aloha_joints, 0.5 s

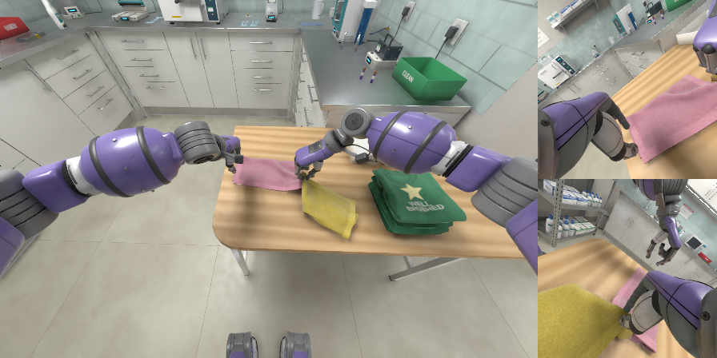R joints 91 41 -78 80 104 -60 -63, 529 -116 853, 3 0 -100, 0 100 0, 0, tips 15 37 123, 16 56 124, 7 45 63, -10 43 56. L joints 87 43 -77 109 33 -66 61, 555 106 887, 8 -2 -100, -98 17 -9, 17, tips 15 -25 124, 15 -69 125, 6 -43 74, -10 -40 66. Torso joints 433. Base. Head 0 52. Camera 161 0 1309, 62 0 -78, 0 -100 0
[1.516, 0.756, -1.337, 1.894, 0.571, -1.151, 1.057, 0.17, 0.015, -0.025, 0.124, 0.015, -0.069, 0.125, 0.006, -0.043, 0.074, -0.010, -0.040, 0.066, 1.584, 0.714, -1.356, 1.393, 1.824, -1.055, -1.100, 0.00, 0.015, 0.037, 0.123, 0.016, 0.056, 0.124, 0.007, 0.045, 0.063, -0.010, 0.043, 0.056, 0.433, 0.000, 0.000, 0.000, -0.002, 0.902]

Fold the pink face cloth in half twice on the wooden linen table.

[1.515, 0.755, -1.338, 1.893, 0.571, -1.150, 1.057, 0.18, 0.015, -0.025, 0.124, 0.015, -0.069, 0.125, 0.006, -0.043, 0.075, -0.010, -0.041, 0.065, 1.663, 0.692, -1.362, 1.366, 1.836, -1.075, -1.078, 0.00, 0.016, 0.046, 0.120, 0.018, 0.047, 0.121, 0.007, 0.045, 0.063, -0.010, 0.043, 0.056, 0.433, 0.000, 0.000, 0.000, -0.001, 0.902]
